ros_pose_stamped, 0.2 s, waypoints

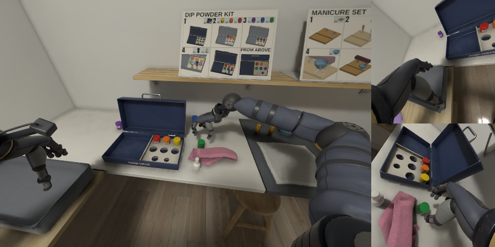R 561 -315 90, 0 0 -100, 81 58 0, 52, tips 15 13 124, 24 81 125, 6 80 125, -10 40 66, -21 39 59. L 492 205 194, 0 0 -100, -100 0 0, 96, tips 15 12 123, 21 -106 124, 4 -106 125, -13 -107 122, -28 -104 102. Base. Head -24 34. Camera 131 -35 499, 76 -33 -56, -40 -91 0
right_pose: {position: {x: 0.5614, y: -0.3151, z: 0.0899}, orientation: {x: -0.457, y: -0.890, z: 0.000, w: 0.000}}
right_gripper: {position: 0.0523}
right_thumb: {thumb_x: 0.0149, thumb_y: 0.0131, thumb_z: 0.1244}
right_index: {index_x: 0.0238, index_y: 0.0805, index_z: 0.1253}
right_middle: {middle_x: 0.0059, middle_y: 0.0804, middle_z: 0.1255}
right_ring: {ring_x: -0.0097, ring_y: 0.0402, ring_z: 0.0660}
right_little: {little_x: -0.0212, little_y: 0.0394, little_z: 0.0594}
left_pose: {position: {x: 0.4917, y: 0.2048, z: 0.1939}, orientation: {x: 0.707, y: -0.707, z: 0.000, w: 0.000}}
left_gripper: {position: 0.0960}
left_thumb: {thumb_x: 0.0151, thumb_y: 0.0120, thumb_z: 0.1231}
left_index: {index_x: 0.0211, index_y: -0.1057, index_z: 0.1242}
left_middle: {middle_x: 0.0040, middle_y: -0.1062, middle_z: 0.1253}
left_ring: {ring_x: -0.0125, ring_y: -0.1069, ring_z: 0.1215}
left_little: {little_x: -0.0281, little_y: -0.1044, little_z: 0.1022}
base: {forward: 0.0000, left: 0.0000, turn_left: 0.000}
head: {pan: -0.415, tilt: 0.593}

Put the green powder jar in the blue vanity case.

right_pose: {position: {x: 0.5616, y: -0.3148, z: 0.0868}, orientation: {x: -0.457, y: -0.890, z: 0.001, w: 0.000}}
right_gripper: {position: 0.0527}
right_thumb: {thumb_x: 0.0150, thumb_y: 0.0129, thumb_z: 0.1244}
right_index: {index_x: 0.0237, index_y: 0.0807, index_z: 0.1253}
right_middle: {middle_x: 0.0059, middle_y: 0.0805, middle_z: 0.1255}
right_ring: {ring_x: -0.0098, ring_y: 0.0403, ring_z: 0.0658}
right_little: {little_x: -0.0210, little_y: 0.0394, little_z: 0.0594}
left_pose: {position: {x: 0.4917, y: 0.2046, z: 0.1939}, orientation: {x: 0.707, y: -0.707, z: 0.000, w: 0.000}}
head: {pan: -0.414, tilt: 0.592}
